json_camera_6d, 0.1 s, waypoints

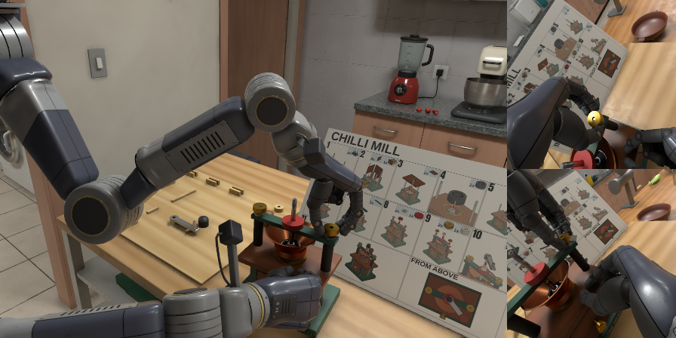R 72 175 614, 14 2 99, 99 9 -14, 0, tips 19 34 124, 17 55 124, 6 44 73, -10 40 64, -21 40 58. L 128 95 606, -3 92 39, -96 7 -25, 23, tips 15 -27 124, 24 -66 125, 6 -66 125, -10 -40 61, -21 -40 55. Base. Camera 1392, 3 -92 -40
{"right": {"position": [0.072, 0.175, 0.614], "rotation": [0.087, -0.996, 0.006, 0.987, 0.086, -0.138], "gripper": 0.000, "thumb": [0.019, 0.034, 0.124], "index": [0.017, 0.055, 0.124], "middle": [0.006, 0.044, 0.073], "ring": [-0.010, 0.040, 0.064], "little": [-0.021, 0.040, 0.058]}, "left": {"position": [0.128, 0.095, 0.606], "rotation": [0.260, 0.387, -0.885, -0.965, 0.072, -0.252], "gripper": 0.023, "thumb": [0.015, -0.027, 0.124], "index": [0.024, -0.066, 0.125], "middle": [0.006, -0.066, 0.125], "ring": [-0.010, -0.040, 0.061], "little": [-0.021, -0.040, 0.055]}, "base": [0.000, 0.000, 0.000]}

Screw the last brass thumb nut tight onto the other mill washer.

{"right": {"position": [0.071, 0.184, 0.620], "rotation": [0.096, -0.995, 0.026, 0.988, 0.092, -0.123], "gripper": 0.003, "thumb": [0.015, 0.033, 0.124], "index": [0.015, 0.060, 0.125], "middle": [0.006, 0.044, 0.073], "ring": [-0.010, 0.041, 0.064], "little": [-0.021, 0.040, 0.058]}, "left": {"position": [0.130, 0.096, 0.606], "rotation": [0.800, 0.265, -0.539, -0.599, 0.295, -0.744], "gripper": 0.018, "thumb": [0.015, -0.029, 0.124], "index": [0.024, -0.063, 0.125], "middle": [0.007, -0.062, 0.125], "ring": [-0.010, -0.040, 0.066], "little": [-0.022, -0.039, 0.060]}, "base": [0.001, 0.000, -0.001]}
